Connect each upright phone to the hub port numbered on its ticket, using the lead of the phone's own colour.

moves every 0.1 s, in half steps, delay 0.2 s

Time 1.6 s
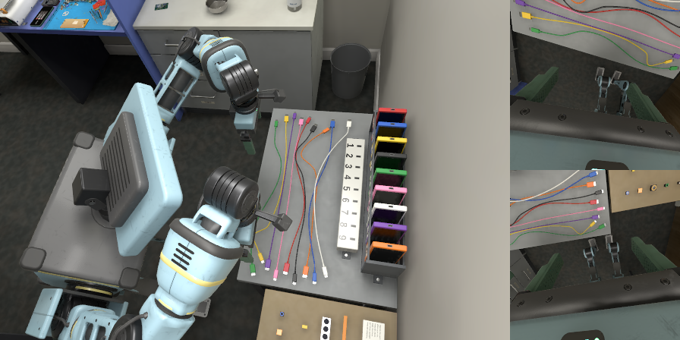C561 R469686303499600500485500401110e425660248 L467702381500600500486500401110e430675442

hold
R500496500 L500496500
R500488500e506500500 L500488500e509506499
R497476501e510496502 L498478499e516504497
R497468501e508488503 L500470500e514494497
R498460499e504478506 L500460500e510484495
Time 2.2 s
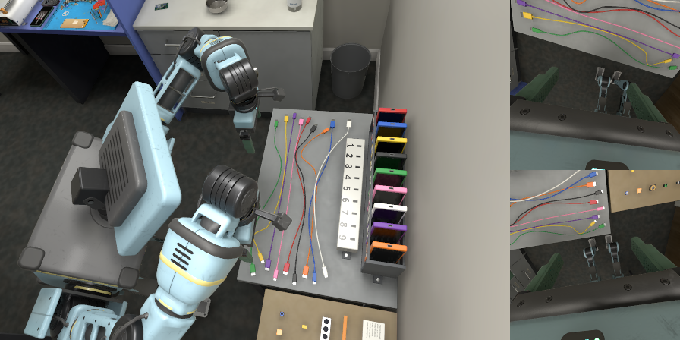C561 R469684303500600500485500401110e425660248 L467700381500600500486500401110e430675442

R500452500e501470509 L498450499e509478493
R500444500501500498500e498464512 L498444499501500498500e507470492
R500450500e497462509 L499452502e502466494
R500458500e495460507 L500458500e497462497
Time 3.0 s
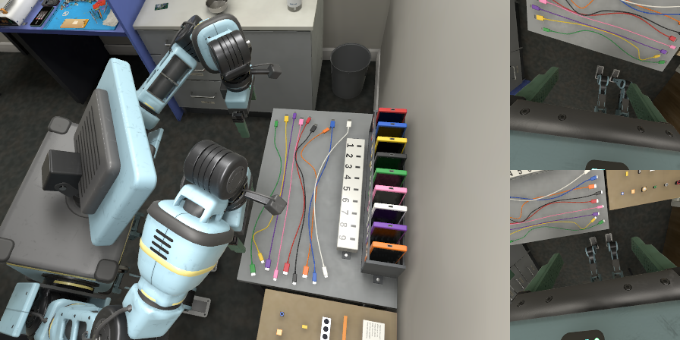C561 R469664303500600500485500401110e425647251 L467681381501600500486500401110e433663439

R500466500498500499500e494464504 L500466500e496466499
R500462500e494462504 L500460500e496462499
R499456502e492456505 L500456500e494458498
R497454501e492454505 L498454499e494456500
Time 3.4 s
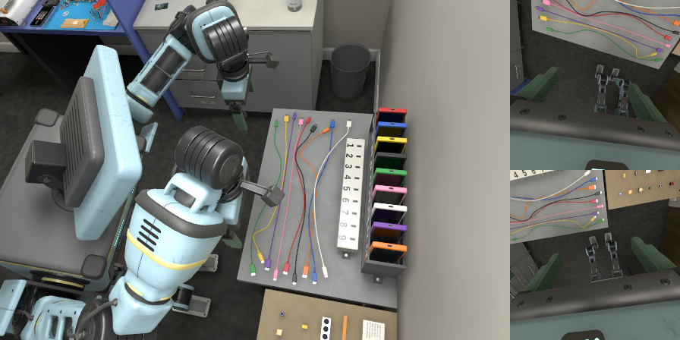C561 R469656303501600499485499401110e424638252 L467673381501600500486500401110e432655439

R498456499e490454503 L498456499e494456500
R500454500501500498500e490454505 L500452500499500497500e492454499
R500454500e489456507 L500456500e492458497
R499460502e490460509 L497460501e492460497
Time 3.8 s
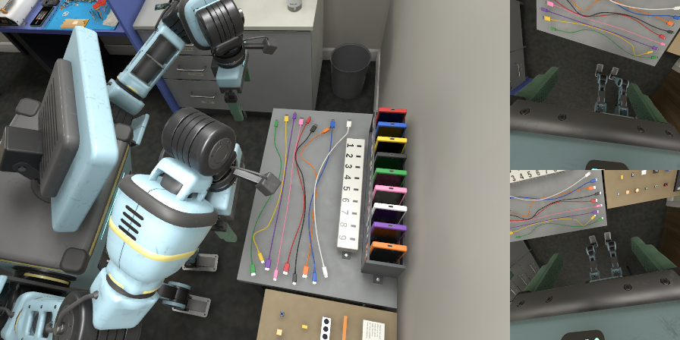C561 R468646303501600499485499401110e422628253 L467662381501600500486500401110e431645438

R500462500e490460509 L499462502e493460495
R500460500e488458510 L500460500e491458495
R500460500e486460514 L501462498e492458493
R502468501e486464514 L500468500e492462493
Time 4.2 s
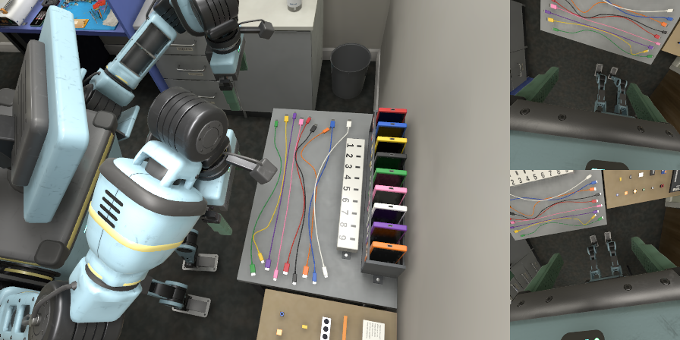C561 R468637303501600500485500401110e420619255 L466653381502600499486500401110e429636438

R503476499499500502500e486468514 L502474501501500503500e490468492
R504484499e486474514 L504484499e489472494
R507500498501500503500e495490509 L507498498499500502500
R507510498 L504508499
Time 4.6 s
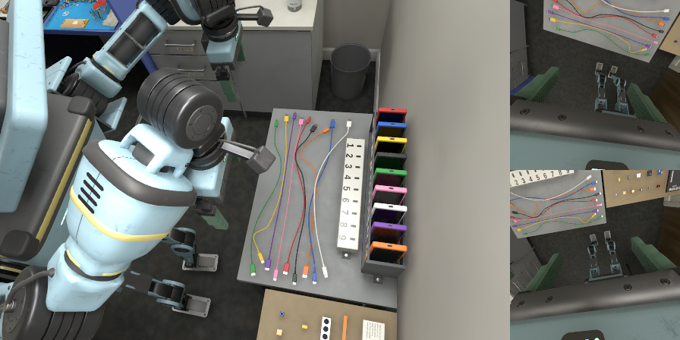C561 R468630303501600499485500401110e417611258 L467646381501600500486500401110e427628436

L502502501500500500500
hold
hold
hold
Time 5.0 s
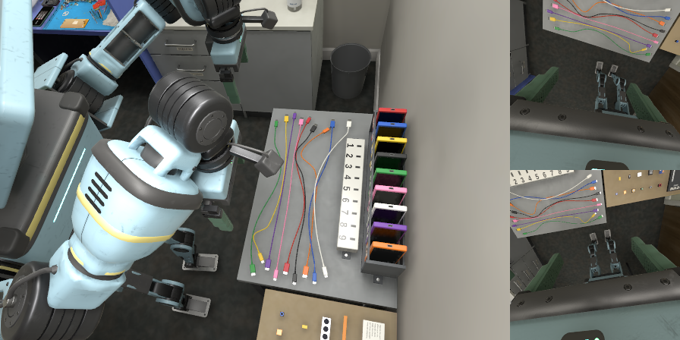C561 R470631303499600500485500401110e416610260 L468648381500600500486500401110e426627436

hold
L503506499500504500500
L504518499497510501500
L508534503496516501500
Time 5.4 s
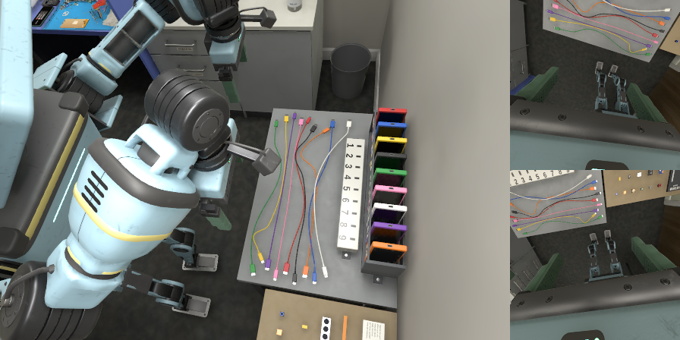C561 R470631303500600500485500401110e416610260 L467648381500600500486500401110e426626436

L509550503494522500500
L512564502494528500500
L511578504492534499500
L507588505492540499500
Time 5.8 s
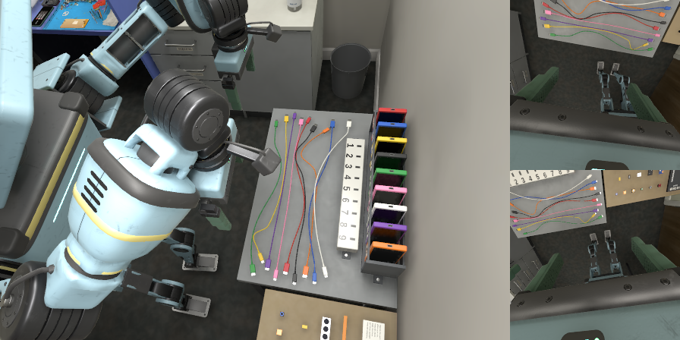C561 R469631303500600500485500401110e416610260 L469657381499600496472496404110e426631438

L502598507490544498500
L497604508489548496500
L491608507489550496500e475548533
L485608507489552494500
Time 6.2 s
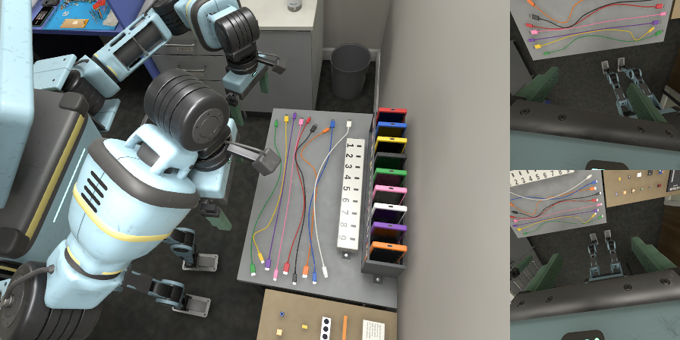C561 R469631303500600500485500401110e416610260 L470677382498599490444490418110e425642443

L476606508488554491500
L469604510488554491500
L462598510488552491500
L459590508489550490500
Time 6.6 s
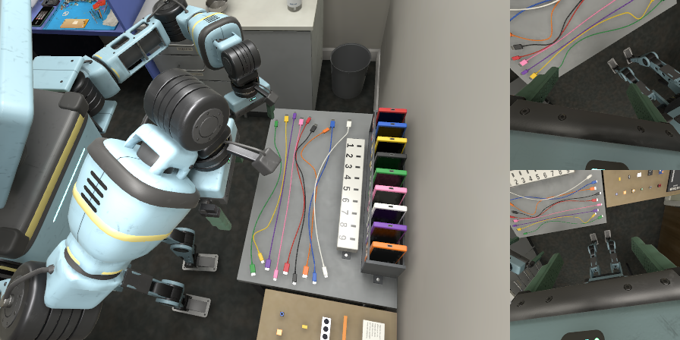C561 R470631303500600500485500401110e416610260 L466701384497598482416488447110e419653451

L455582507489548490500
L455572507489546490500
L457560506491542490500
L460550505493536491500
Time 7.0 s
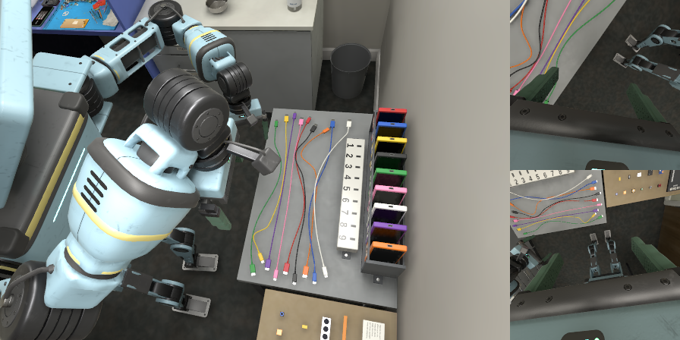C561 R469631303500600500485500401110e416610260 L455722386496597475401493486110e408661458

R500500500 L463540503493530491500
L470530502494524493500
L478520503495516496500
L487510502499508497500
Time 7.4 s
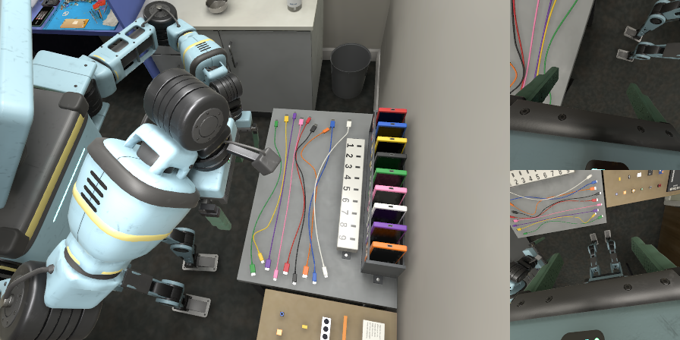C561 R469631303500600500485500401110e416610260 L448730386496595471400498508110e403663461

L496504501500504500500
hold
L500500500
hold
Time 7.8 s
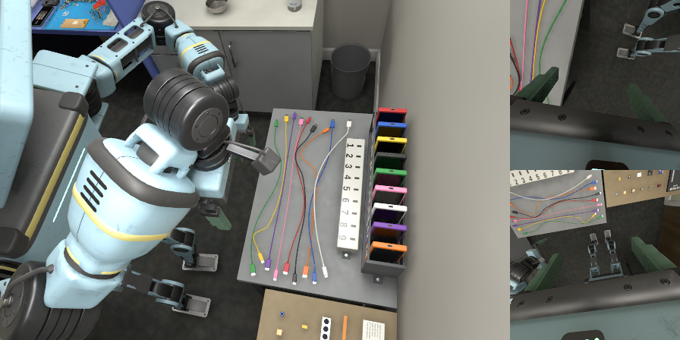C561 R469631303500600500485500401110e416610260 L446732387495595470401500515110e401663462

hold
R499500502
R501502504504500501500
R502506507508500501500
R503510510512502502500
R503512516516502502500e504508484
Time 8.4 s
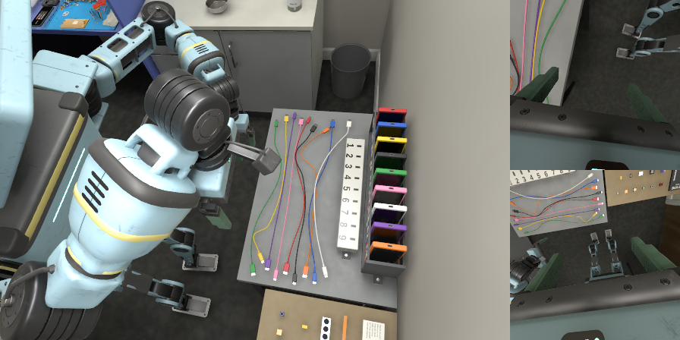C561 R469631304499600502485502401110e416610260 L446732387495595470401500515110e401663462

R503512520522504504500e501508479
R502514524528506506500e503512474
R502514529531506507500e507520469 Le496508501
R501510532535508509500e505524468
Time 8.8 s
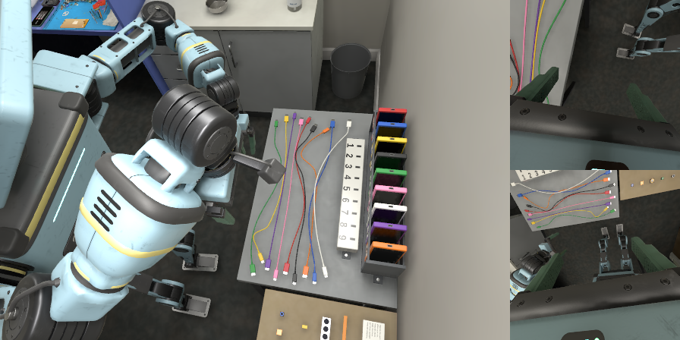C561 R470634307497599516483515403110e417612256 L446732387495595470401500515110e401663462

R498508535541512511500e506526460
R495500537544514514500e503528456
R494496534548516520500e504534455
R494486534551520523500e501534451
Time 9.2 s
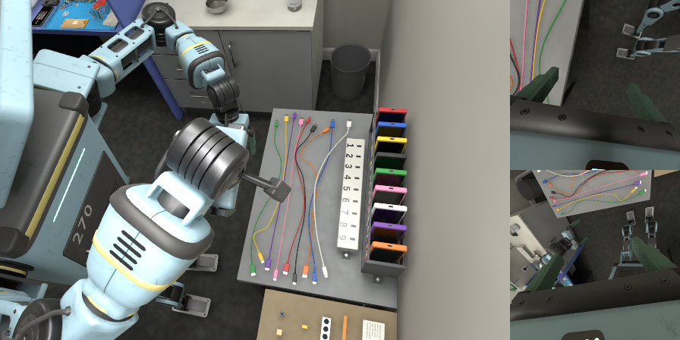C561 R470636316492588546472543414110e418619247 L446732387495595470401499515110e401665462

R495480530554522528500e498540448
R496470522556524533500e496542447
R502460513556528538500e493544444
R505454504559530543500e491546443
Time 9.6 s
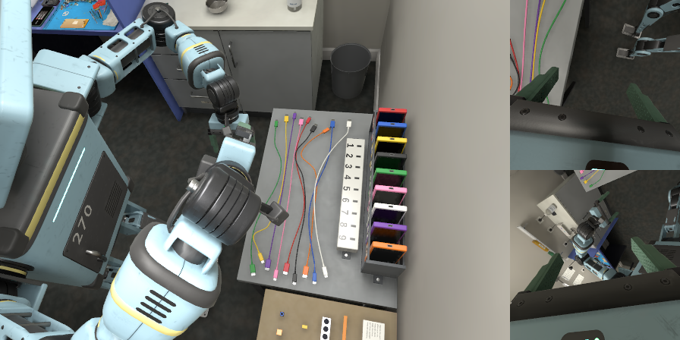C561 R469632322488561578448564443110e418627236 L446732387495595470401500515110e401664462

R512452491559530549500e487550442
R520444475559532555500e482546444
R531454462558532562500e479550446
R538456448559532566500e472550443
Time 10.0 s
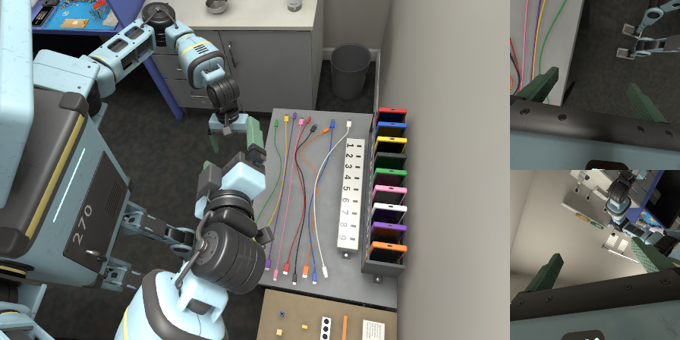C561 R471623322493524597421558480110e416634227 L446732387495595470401500515110e401664462

R548472432557534572500e469552444
R553484419556532574500e463550444
R556500410555532578500e460546447
R561526403553532581500e457546450
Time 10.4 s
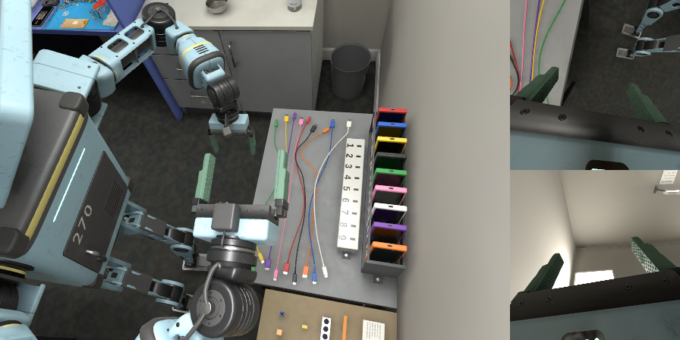C561 R481614307522479595403503523110e409647212 L446732387495595470401500515110e401664462

R556542399551530582500
R550566397550530584500
R541590400548528586500
R529610404543528586500
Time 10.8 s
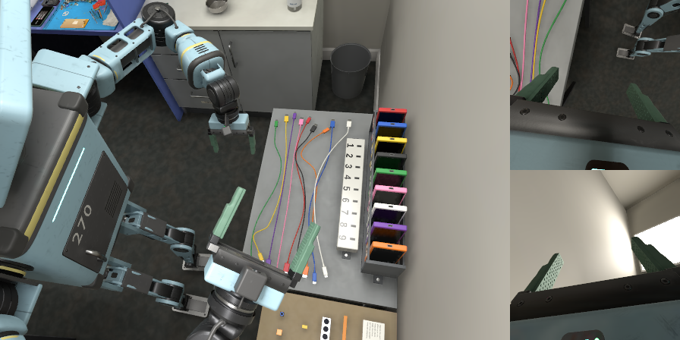C561 R493624285559471575430436531110e398656201 L446732387495595470401500515110e401664462

R513626411537530584500e445522463
R499644421533530584500e448524468
R483654430529528583500e450520473
R463658438524526581500e451512476
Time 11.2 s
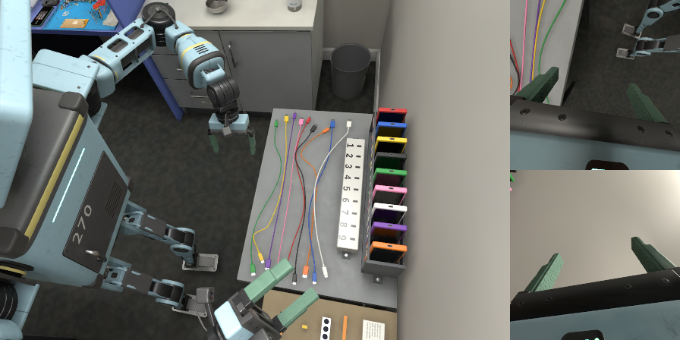C561 R496647267583494556481403518110e389660195 L446732387495595470401499515110e401664462

R445662446516524578500e453508478
R430660453510522576500e458506480
R417652459506520572500
R406644466500516570500
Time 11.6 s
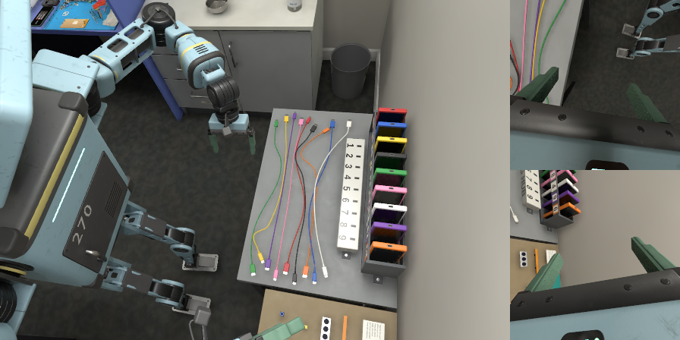C561 R487681254583537541541409499110e378664189 L446732387495595470401500515110e401664462

R398624471499512566500
R392610475499510561500
R392592480498508557500
R395576485498506552500
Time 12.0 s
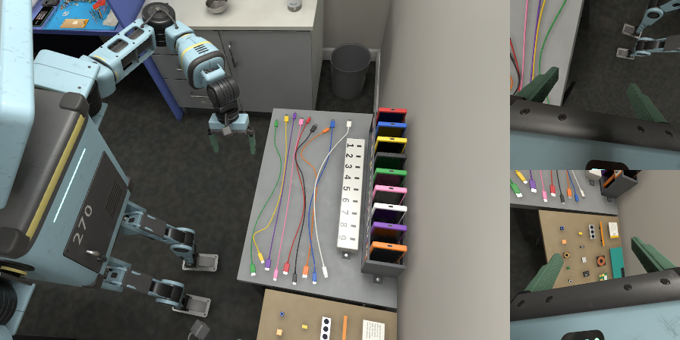C561 R462713247555577533583445490110e369664186 L446732387495595470401500515110e401665462

R400560487500504547500
R408548490499502542500
R417536493499500538500
R429526495499500532500
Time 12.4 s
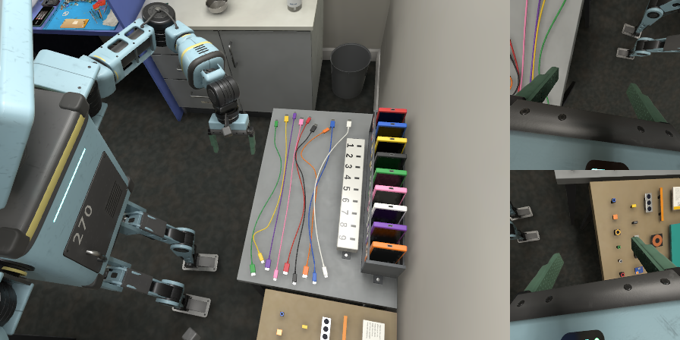C561 R442726244529591531596474486110e364664184 L446732387495595470401500515110e401665462

R444520496500502523500
R456514497500502517500
R471508498500500513500
R485504499
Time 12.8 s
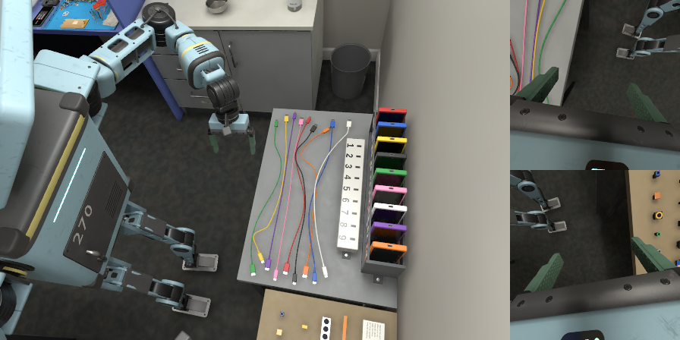C561 R428731243509595531599495485110e361664184 L446732387495595470401500515110e401665462

R496502499501500504500
hold
R502498501500500500500
hold
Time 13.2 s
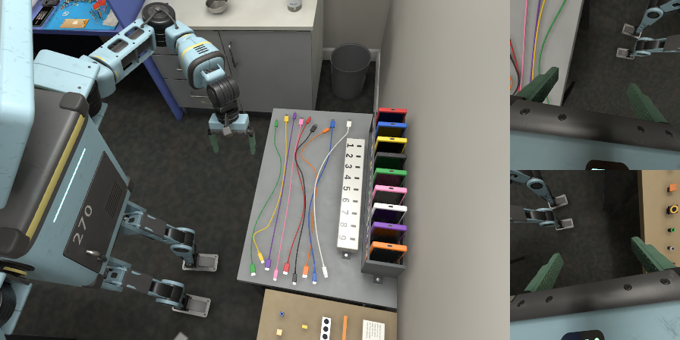C561 R425732243504595531599501485110e360664184 L446732387495595470401500515110e401665462

R500500500 E496501
E476506
E446513
E418520
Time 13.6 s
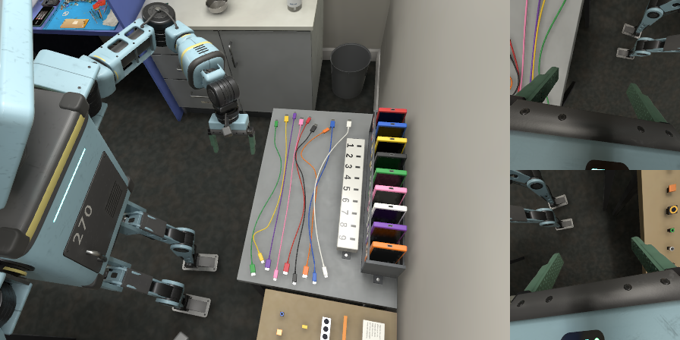C561 R425732243504595531599500485110e360664184 L446732387495595470401500515110e401665462

E405524
E414522
E442515
hold
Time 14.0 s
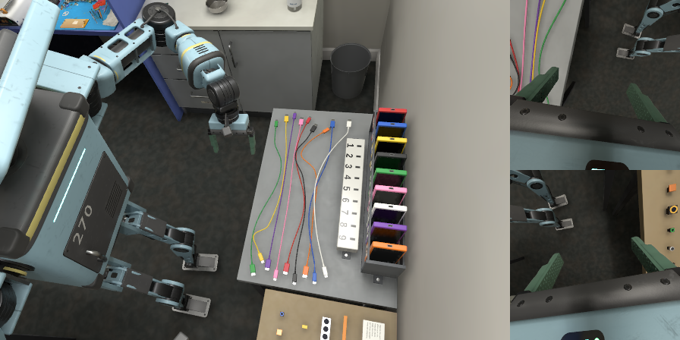C561 R425732243504595531599500485110e360664184 L446732387495595470401500515110e401665462

hold
hold
hold
hold
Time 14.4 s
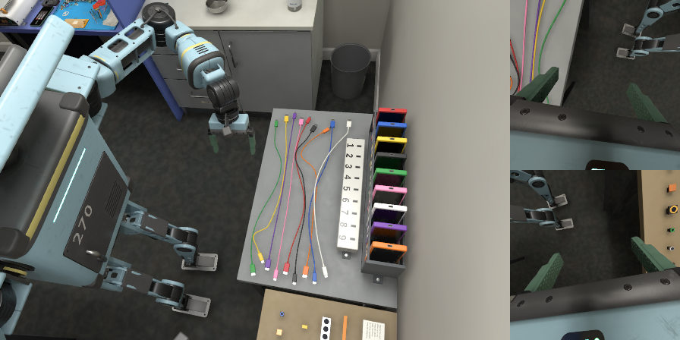C561 R425732243504595531599500485110e360664184 L446732387495595470401500515110e401665462

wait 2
B502502500
B506506499
B512511498
B517516498
B521521497
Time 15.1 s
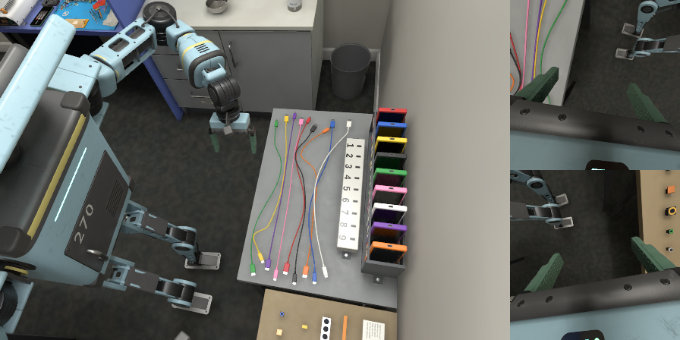C561 R427732244505595531599500485110e363664185 L448732388495595470401500515110e404665464

B525525496
B529528496
B532531496
B534534495
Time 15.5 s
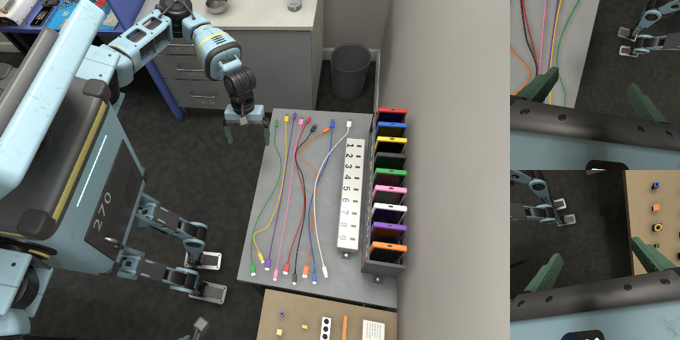C561 R438732252505595531599500484110e373664194 L461732396495595470401500516110e418665472

B536536495
B538537495
B538537495
B538536494
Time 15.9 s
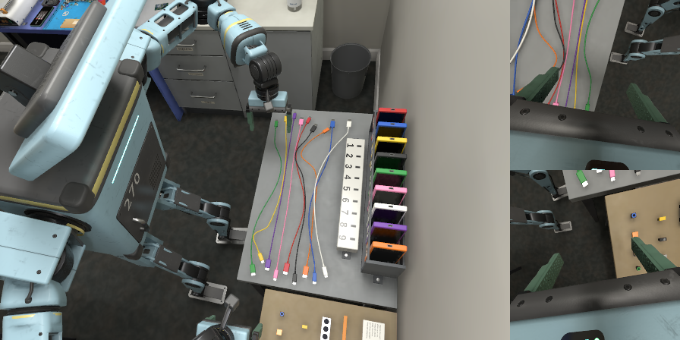C561 R453732263505595531599500483110e385664203 L477732406494595470401500517110e432665481

B537536495
B536535495
B534533495
B531530495
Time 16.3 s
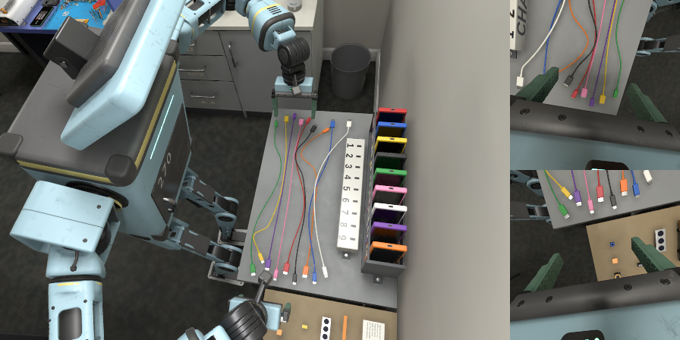C561 R472732276506595530598500481110e405664219 L499732418494595470402500519110e458665496

B527527496
B523523497
B519519498
B515514498
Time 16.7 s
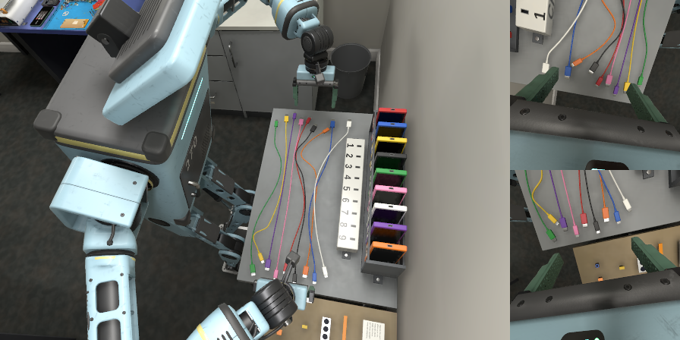C561 R486732284506595530598500480110e418664229 L515732427493595470402499520110e474665505

B510509498
B505505499
hold
hold
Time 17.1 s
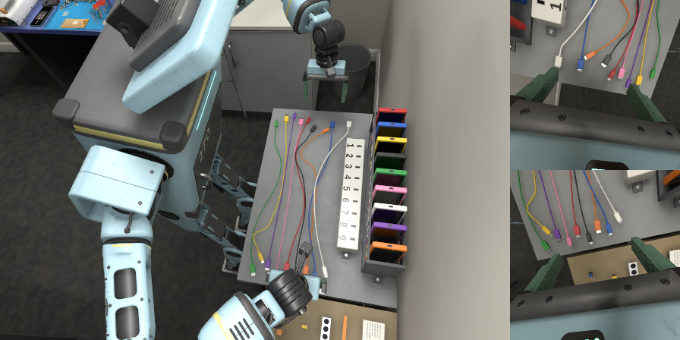C561 R491732287506595530598500479110e422664232 L520732430493595470402499521110e480665508

hold
hold
hold
hold
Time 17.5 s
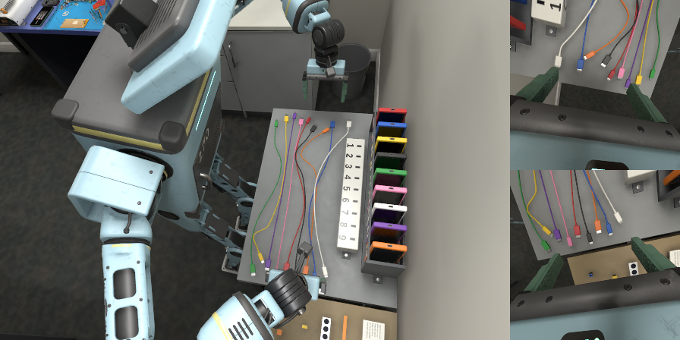C561 R490732287506595530598500479110e422664232 L520732430493595470402500521110e480665508

hold
R505508503486496501460 L508508498506500499460
R509514506472494502460 L518516496510502498460
R512516510464492501460 L524518495512502498460
R514516509464492501460 L524518497512500498460
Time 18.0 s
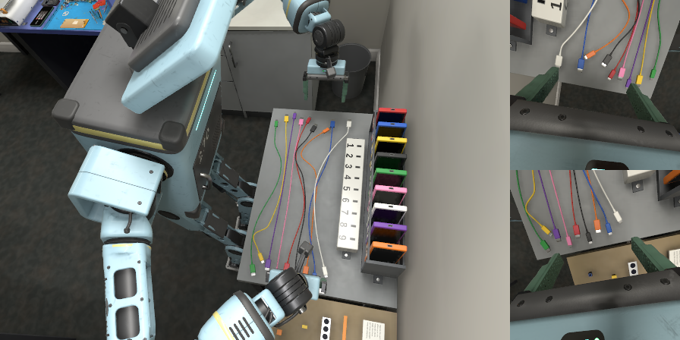C561 R491733287506596527598500480106e424665233 L520733430494596471402500521109e481665507

R512514508465492501460 L522518498511500496460
R512514508465492501460 L522518496511502496460
R512512508464492501471 L522518496512502498472
R512514508464492503500 L522518496514502497500
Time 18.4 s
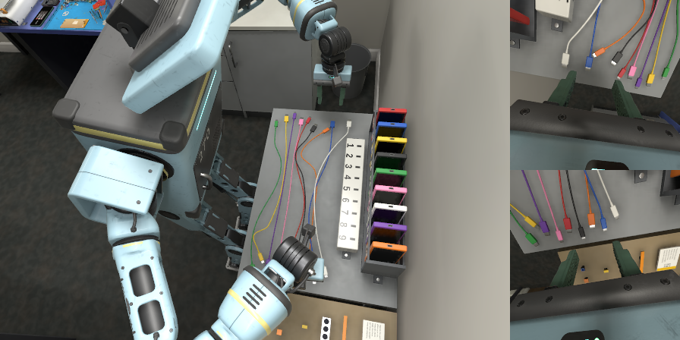C561 R493736289504600501599497487048e437669236 L526737429495598480402500521051e486668503

R514512507466492503500 L522518498514502497500
R514512507465492501500 L522518498512500498500
R512512510465492501500 L522520498512500498500
R512510510465492501500e562510547 L522522496511502496500
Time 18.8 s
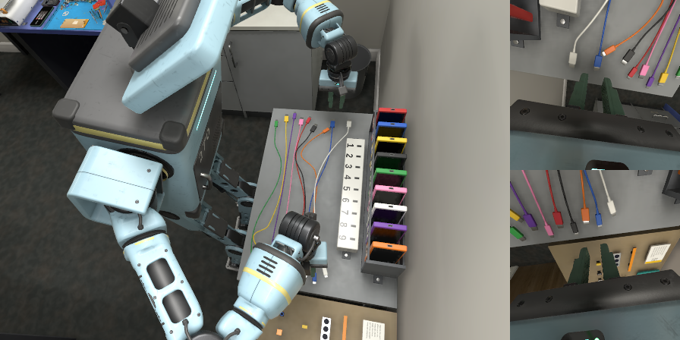C561 R496739291503597475600496494019e450673243 L530741428497599489403499523023e492670498

R512510510464492501500e563500549 L524522495509502496500
R512510510464492503500e564494554 L524522497508500498500
R512508510466492503500e562490557 L518522496506500499500
R514510509465492501500e559490561 L514524497504502499500
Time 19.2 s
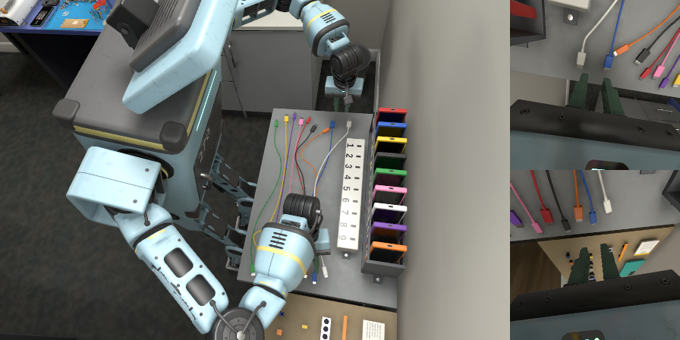C561 R499742293504587451600496502019e464676253 L535745427499600497403500524023e496673493

R516514511465492501500e556494566 L514524497
R520520510468492502500e551494569 L514522497
R527542503480494502500e541498563 L512524498
R532552498492498500500e526504546 L514520497
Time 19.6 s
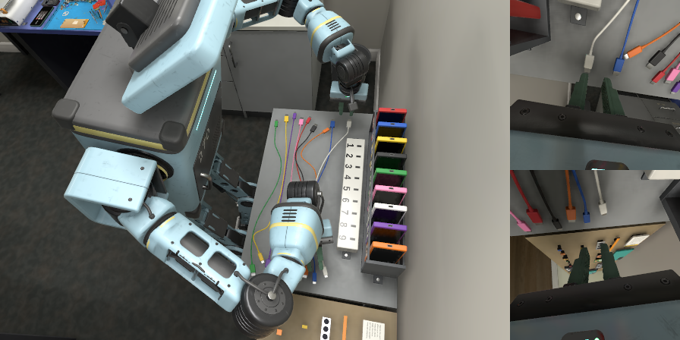C561 R502744295507571430600499509019e477674267 L539750427500600501403500524023e499675489

R522538496e511508524 L508514498
R508514498500500500500
hold
hold
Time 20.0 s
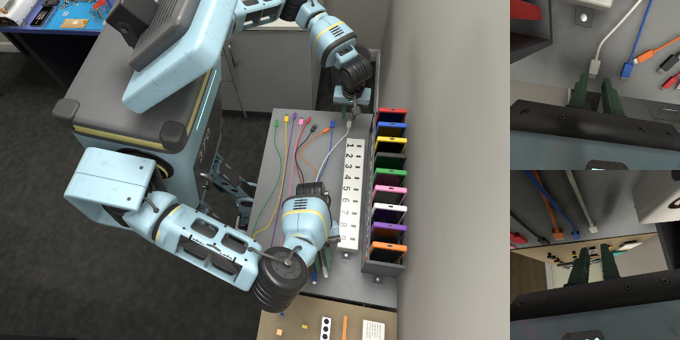C561 R508752295508564423599501511019e483674277 L541755426499600501403499525023e500677487

L500500500
hold
R500506502 L502506500
R501518506500496500500 L504518499502500500500
R503524505 L504524499
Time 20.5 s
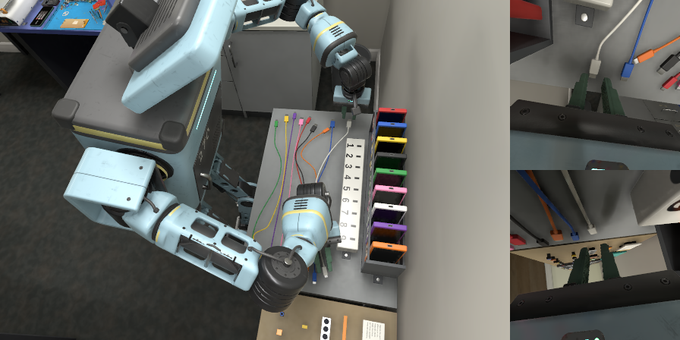C561 R508753295508564423599500511019e483674277 L541755426500600500403500524023e500677487

R502522502 L502522500
R502516500 L500516500
R500516500 L500516500
R500512500 L500512500
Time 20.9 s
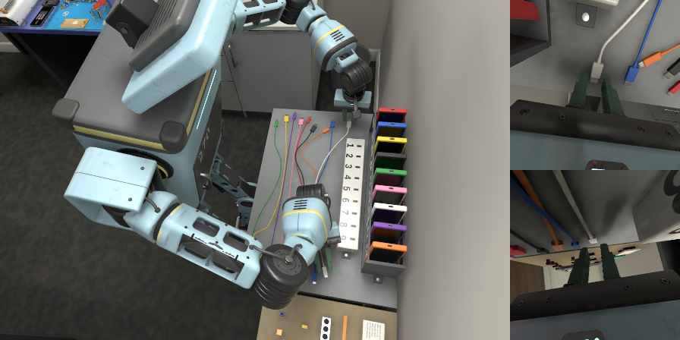C561 R508757296510563423599500513019e483677279 L542759426500600501403499524023e500679485

L500506500
hold
hold
R500502500 L500502500
